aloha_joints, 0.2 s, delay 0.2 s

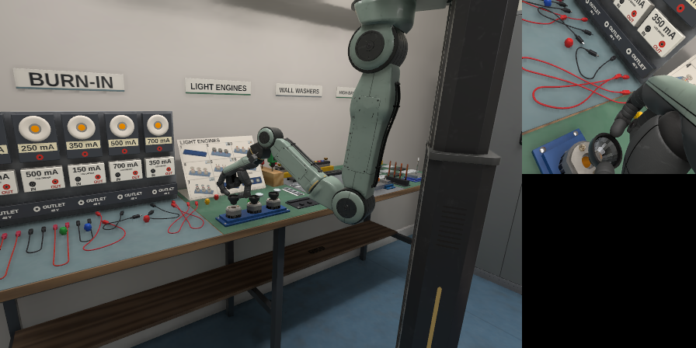R joints 11 -2 127 8 -86 -10, 530 -43 888, 4 0 -100, 100 1 4, 21, tips 22 28 129, 23 83 131, 8 54 76, -13 51 68. Torso joints 645. Base. Camera -24 826 1233, 44 -86 -24, -89 -46 2
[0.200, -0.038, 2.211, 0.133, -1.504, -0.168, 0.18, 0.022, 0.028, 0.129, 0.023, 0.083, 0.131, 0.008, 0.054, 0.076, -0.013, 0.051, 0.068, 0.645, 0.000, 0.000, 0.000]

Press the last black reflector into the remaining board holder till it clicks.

[0.186, -0.072, 2.192, 0.120, -1.432, -0.170, 0.05, 0.025, 0.044, 0.124, 0.026, 0.067, 0.124, 0.008, 0.053, 0.076, -0.013, 0.051, 0.068, 0.645, 0.000, 0.000, 0.000]
